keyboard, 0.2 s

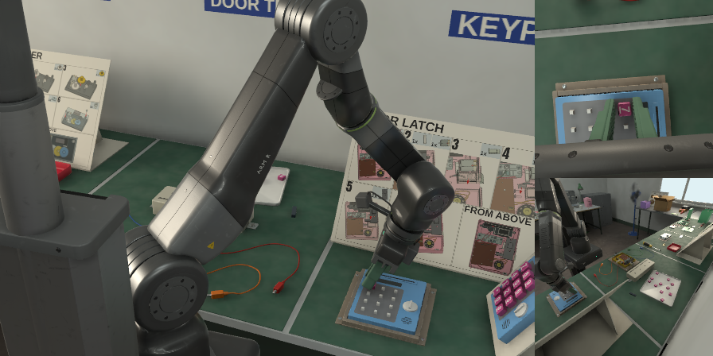R 207 739 956, -33 94 12, 34 0 94, 22. Base. Camera 1562, 0 48 88, 100 -1 0

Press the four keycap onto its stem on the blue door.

> r4 w1 z9
